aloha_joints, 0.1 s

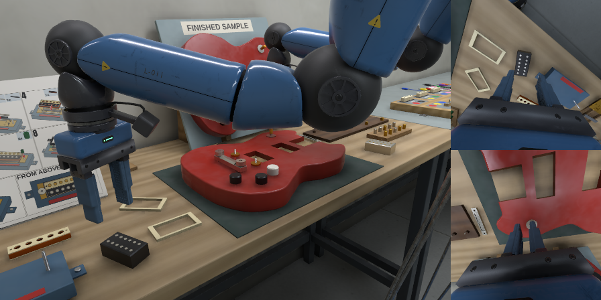R joints -13 18 85 0 -102 22, 535 -107 96, 0 0 -100, 15 99 0, 18. L joints 33 13 93 0 -106 -19, 446 451 103, 0 0 -100, -24 97 0, 48. Torso joints 805. Base. Camera 13 624 340, 67 -66 -35, -71 -70 -5
[0.571, 0.232, 1.619, 0.000, -1.853, -0.325, 0.51, -0.234, 0.318, 1.475, 0.002, -1.789, 0.386, 0.19, 0.805, 0.000, 0.000, 0.000]

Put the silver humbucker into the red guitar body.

[0.571, 0.231, 1.622, 0.000, -1.854, -0.325, 0.51, -0.194, 0.211, 1.628, 0.002, -1.835, 0.330, 0.51, 0.805, 0.000, 0.000, 0.000]
